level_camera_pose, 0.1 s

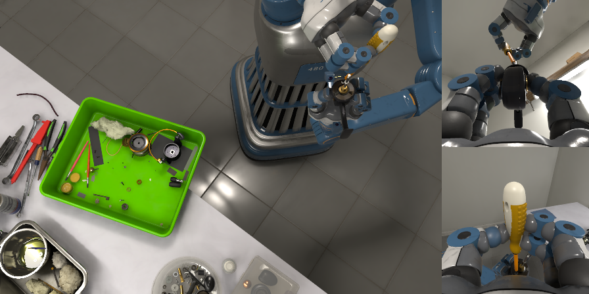R 216 433 289, 63 15 -76, -77 9 -63, 12, tips 0 -18 107, 15 17 109, -15 16 109. L 220 580 291, -18 -98 -9, -98 18 1, 22, tips 0 23 115, 15 -22 117, -15 -22 117. Camera 901, 0 95 31, 100 0 0
R554608322563515424423509437012t500500500i500500500m500500500 L555645323482402491402518501022t500500500i500500500m500500500

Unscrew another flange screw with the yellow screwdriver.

R553608322564513424423512437000t500510492i500491494m499492495 L555645323482402491402518501007t500484491i492512494m508514492
